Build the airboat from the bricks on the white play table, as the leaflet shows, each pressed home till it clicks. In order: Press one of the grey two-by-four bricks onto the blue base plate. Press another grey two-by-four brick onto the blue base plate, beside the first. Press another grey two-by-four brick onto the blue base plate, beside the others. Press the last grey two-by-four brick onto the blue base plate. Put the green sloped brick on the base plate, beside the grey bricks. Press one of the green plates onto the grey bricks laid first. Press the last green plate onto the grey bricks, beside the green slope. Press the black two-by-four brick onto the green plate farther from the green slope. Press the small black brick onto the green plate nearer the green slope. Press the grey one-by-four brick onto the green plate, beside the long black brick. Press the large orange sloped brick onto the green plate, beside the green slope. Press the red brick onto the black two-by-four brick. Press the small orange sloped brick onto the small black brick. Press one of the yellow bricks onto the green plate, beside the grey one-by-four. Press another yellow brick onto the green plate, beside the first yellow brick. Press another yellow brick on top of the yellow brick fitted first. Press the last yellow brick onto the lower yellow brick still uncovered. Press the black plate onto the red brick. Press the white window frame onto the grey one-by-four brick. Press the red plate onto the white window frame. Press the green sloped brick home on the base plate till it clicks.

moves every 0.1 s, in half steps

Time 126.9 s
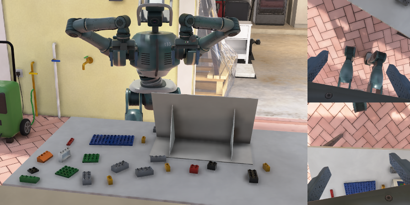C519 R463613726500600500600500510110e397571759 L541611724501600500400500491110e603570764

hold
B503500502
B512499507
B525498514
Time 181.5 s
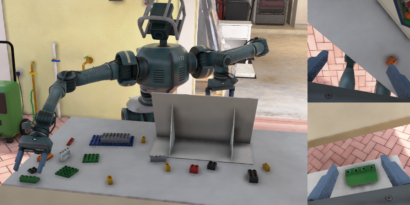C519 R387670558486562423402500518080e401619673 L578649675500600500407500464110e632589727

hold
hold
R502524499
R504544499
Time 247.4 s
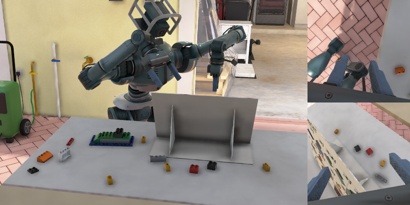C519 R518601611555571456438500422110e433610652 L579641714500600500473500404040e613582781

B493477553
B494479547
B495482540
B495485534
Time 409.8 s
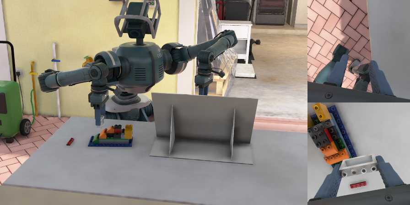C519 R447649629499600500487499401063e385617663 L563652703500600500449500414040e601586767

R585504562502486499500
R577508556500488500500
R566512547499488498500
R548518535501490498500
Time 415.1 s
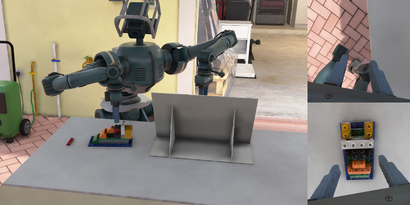C519 R459653643500600500518500402072e390619659 L563652703500600500449500414040e601586767

R433494497500462500460
R431498497500464500462
R433500497500464500500
R434498499501462502500
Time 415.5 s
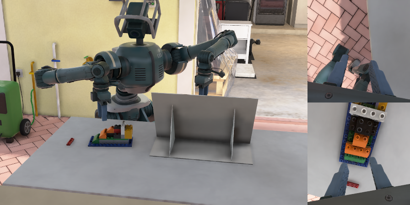C519 R445652643500600499544500410040e378615671 L563652703500600500449500414040e601586767

R434500499501462502500
R433500497500462500500
R433500497500462500500
R433502497500464500500e472488557
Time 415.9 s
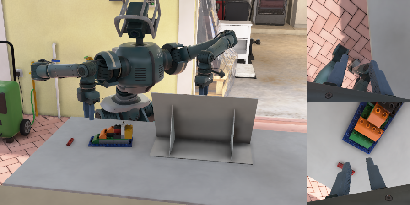C519 R429652643500600500570500429029e370610684 L563652703500600500449500414040e601586767

R434510499500464500500
R435516498500462500500
R437526498500462500500
R446534498501464502500
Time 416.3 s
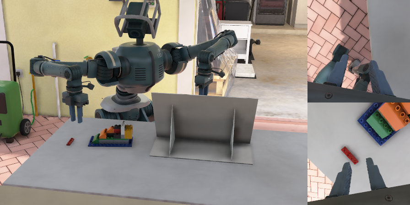C519 R417655642500600500585499447029e365607696 L563652703500600500449500414040e601586767

R454544500501462502500
R463554500500462500500
R473560499500464500500
R481560499500464500500e498504507
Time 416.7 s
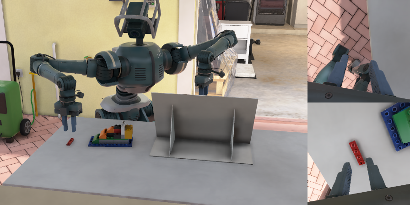C519 R408668642500600500597500475029e364606701 L563652703500600500449500414040e601586767

R490552501500470500500e500504500
R498538501500478500500e499504498
R500522500500488500500
hold
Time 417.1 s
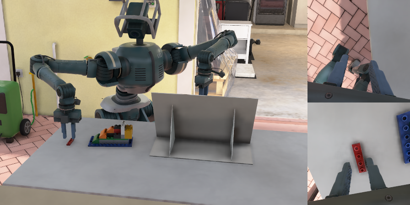C519 R408675642500600500599500489029e364607701 L563652703500600500449500414040e601586767

hold
hold
R503508503
R505516505498498501500
R505518503
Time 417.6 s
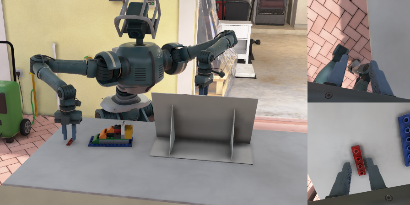C519 R408677642500600500599500490029e364607701 L563652703500600500449500414040e601586767

R502514501
R500516500
R500516500
R500510500
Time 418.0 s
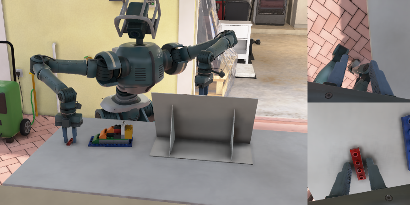C519 R408680643500600499599500490029e364607700 L563652703500600500449500414040e601586767

hold
hold
R500500500502500499471
hold
hold
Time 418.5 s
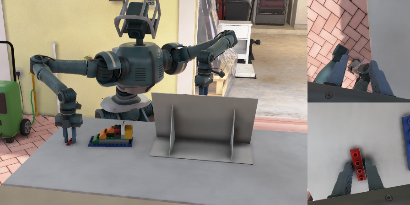C519 R408680643501600500599500490020e364607700 L563652703500600500449500414040e601586767

hold
hold
hold
R500496500
R500474500
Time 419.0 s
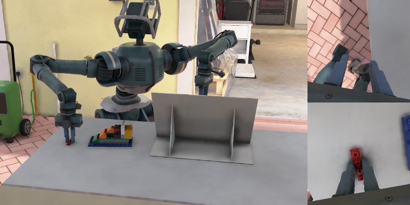C519 R408680643500600500599500490015e364607700 L563652703500600500449500414040e601586767

R504446499500498500500
R514420498
R527406499500496500500e502506491
R548406500e506516469
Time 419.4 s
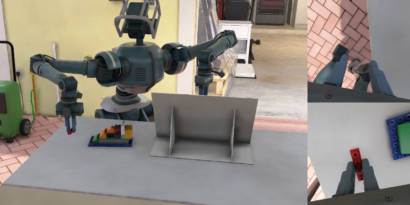C519 R411665642500600500600500492015e364607701 L563652703500600500449500414040e601586767

R569420503500496500500
R589444501500496500500
R606468503502496499500
R613488503502496499500
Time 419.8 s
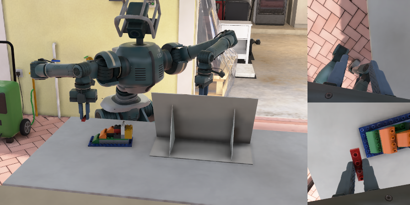C519 R428652643500600500600500495015e369611686 L563652703500600500449500414040e601586767

R615498503500496500500
R615502503500496500500
R610504502500496500500
R600508503499496498500
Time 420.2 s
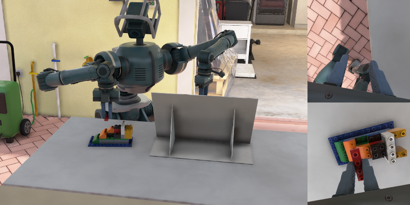C519 R450652643499600500600501497015e384617664 L563652703500600500449500414040e601586767

R585510502
R561516503499498498500
R539520500500498500500
R519514501
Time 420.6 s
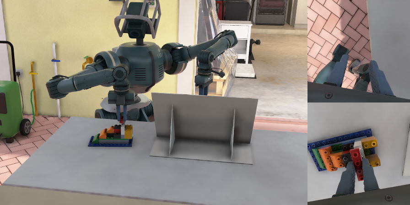C519 R466655644500600500600500499015e396622655 L563652703500600500449500414040e601586767

hold
hold
hold
hold
R499504498
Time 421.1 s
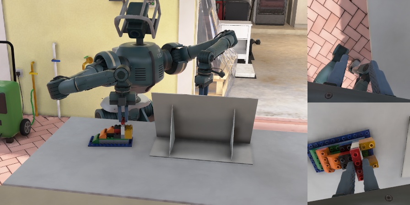C519 R467656644500600500600500499015e396622655 L563652703500600500449500414040e601586767

R497508497
R497510497
R499510498
R502512499
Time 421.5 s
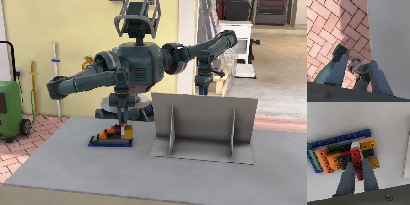C519 R467657643500600500600500499015e396622655 L563652703500600500449500414040e601586767

R500516500
R500522500e493498504
R500526500
R500516500
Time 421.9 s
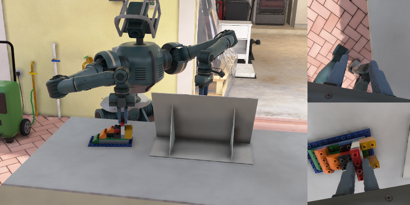C519 R467657643501600499600499499015e395621655 L563652703500600500449500414040e601586767

R500506500
hold
R501504502
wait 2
R502498499
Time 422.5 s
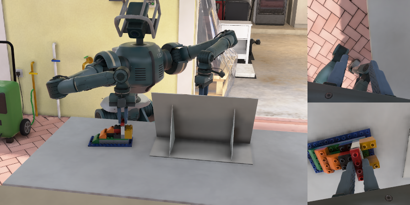C519 R467657643500600499600500499015e395621655 L563652703500600500449500414040e601586767

R502492499
R502492499499500504500
R501496502496500507500
R501502502498500507500
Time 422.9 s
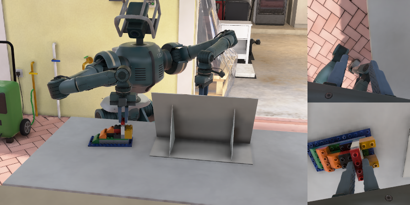C519 R467656643497600498600503499015e397622654 L563652703500600500449500414040e601586767

R500506500
R500508500
R500510500
R500512500
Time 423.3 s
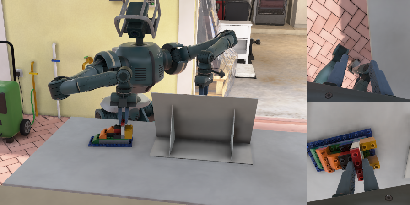C519 R467657643496600498600504499015e398622654 L563652703500600500449500414040e601586767

R500514500
R500520500
R500520500
R500510500
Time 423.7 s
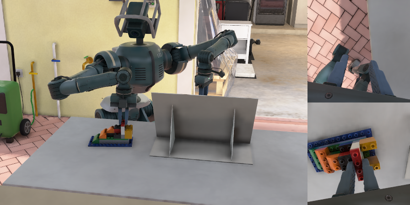C519 R467658643496600498600504499015e397622654 L563652703500600500449500414040e601586767

R500500500
R500498500
hold
hold
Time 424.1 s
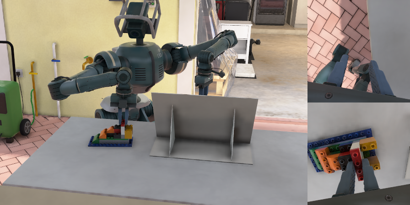C519 R467658643496600498600504499015e398622654 L563652703500600500449500414040e601586767

hold
R500500500
R500502500500500500510
R500502500500500500509
hold
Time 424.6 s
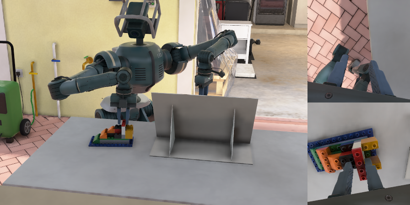C519 R467658643496600498600504499025e398622654 L563652703500600500449500414040e601586767

hold
R501496502
R503478505500498500500
R514460513500496500500
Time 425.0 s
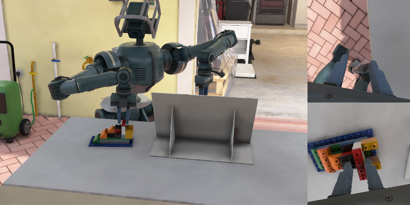C519 R467656644496600498600504500024e398622653 L563652703500600500449500414040e601586767

R537460538501490498500e534486479
R560472563501486498516e550470470
R571486574501484498500e566464468
R576494577501484498500e579474469 Le500494500
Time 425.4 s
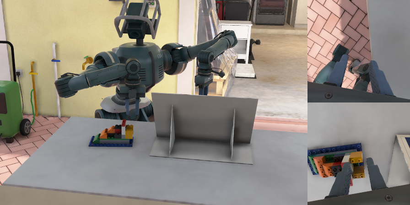C519 R478650655498600498600503509035e409617648 L563652703500600500449500414040e601586767

R575506580501484498500e582478472
R572516578501482498500e587482477
R563528566501484498500e574494483
R548540549503488497500
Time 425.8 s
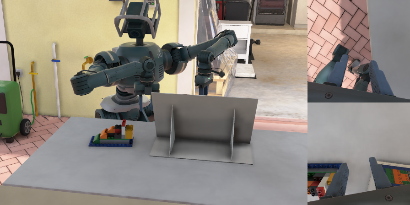C519 R493653671499600499598501521040e427613643 L563652703500600500449500414040e601586767

R529544530501490498500
R512538515501492498500
R503522505
hold
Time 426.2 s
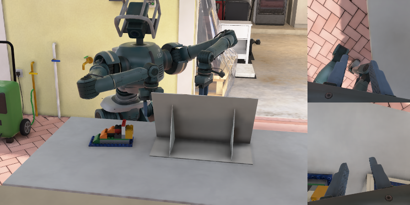C519 R497661675500600500596500526040e431617642 L563652703500600500449500414040e601586767

hold
hold
R497478495500504500500
R488458485500508500500
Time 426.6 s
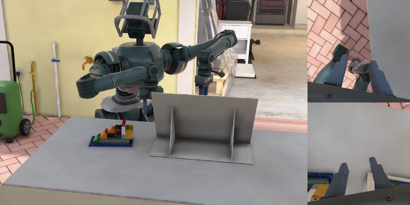C519 R497658674500600500597500525040e431616642 L563652703500600500449500414040e601586767

R468452465500512500500
R448460445500514500484
R435472432500516500500
R432486429500516500500
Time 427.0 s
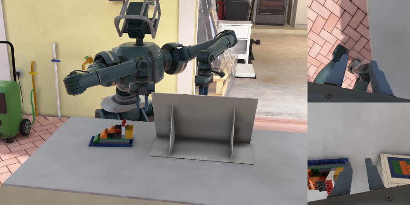C519 R485650663501600500599499514024e417614645 L563652703500600500449500414040e601586767

R429496426501516502500
R431502427499514502500
R438508436498514501500
R446512446500512500500
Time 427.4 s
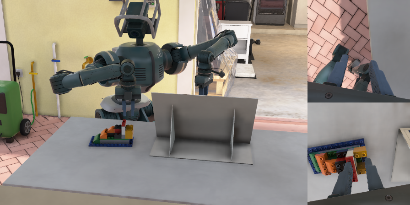C519 R471651648501600500600499503024e400615652 L563652703500600500449500414040e601586767

R463514460500510500500
R477516475
R491512488499504502500
hold
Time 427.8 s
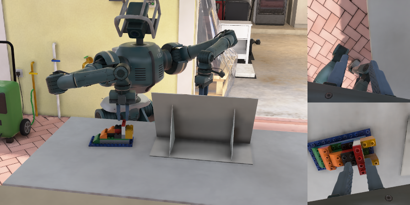C519 R467654643500600500600500499024e395616655 L563652703500600500449500414040e601586767

R500500500
hold
R500500500
R502510501
R504520501
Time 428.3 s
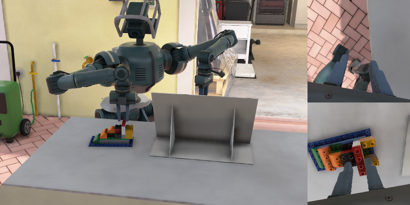C519 R467655644500600500600500499024e395616655 L563652703500600500449500414040e601586767

R504522501
R502516499
R500508500
hold
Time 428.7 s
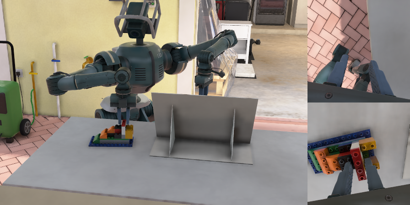C519 R468658643500600500600500499024e396617655 L563652703500600500449500414040e601586767

hold
R500500500500500500476
hold
hold
hold
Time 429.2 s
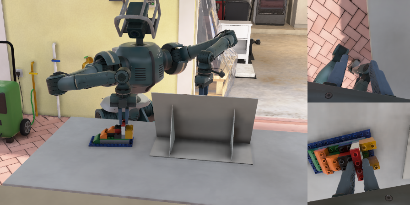C519 R468658644500600500600500499015e395617655 L563652703500600500449500414040e601586767

R500502500
R500506500
R500512500
R500518500e496498501
R500524500500500500500e494496502
Re495500503
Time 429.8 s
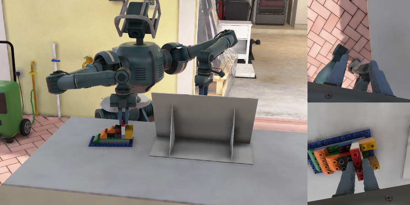C519 R468658644500600499600500499015e395616655 L563652703500600500449500414040e601586767

R500522500
R500510500
R500498500
R500496500
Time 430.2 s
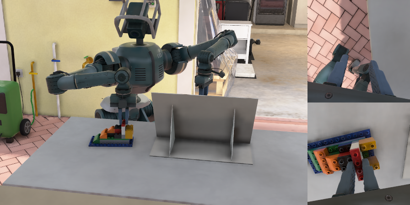C519 R468658643500600499600500499015e395616655 L563652703500600500449500414040e601586767

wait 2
R500498500
hold
R500504500
R500508500
